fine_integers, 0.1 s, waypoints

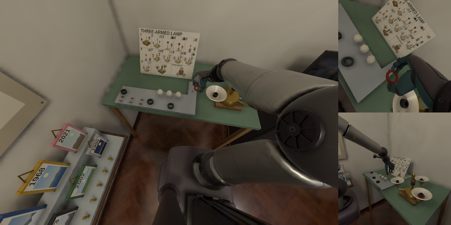R 467 63 945, 1 0 -100, 90 43 0, 40, tips 15 19 124, 24 73 125, 6 73 125, -10 42 56, -22 41 51. Base. Camera 7 163 1427, 49 7 -87, 14 -99 0
46706,6340,94531,16679,26539,1,3951,1538,1869,12410,2432,7303,12495,621,7336,12489,-1002,4210,5634,-2163,4148,5101,0,0,0

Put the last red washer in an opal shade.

47512,-2521,94349,18330,25347,-127,2589,1599,2707,12278,2346,6927,12440,624,6910,12393,-1056,4161,5684,-2123,4149,5098,21,-2,-3
